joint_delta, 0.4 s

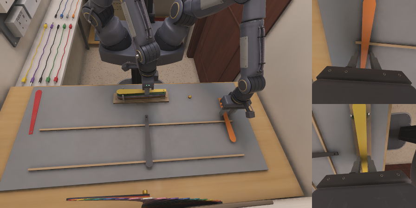R joints -55 47 -28 108 6 40 118, 384 8 902, 0 0 -100, -100 -1 0, 19. L joints 13 42 -12 88 -16 45 -11, 498 380 855, 0 0 -100, 0 -100 0, 35. Torso joints 530. Base. Camera 857 -36 1552, -52 10 -85, 8 99 7

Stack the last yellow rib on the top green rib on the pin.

R507515506503505481497494 L500503500502500495502500 B500500500
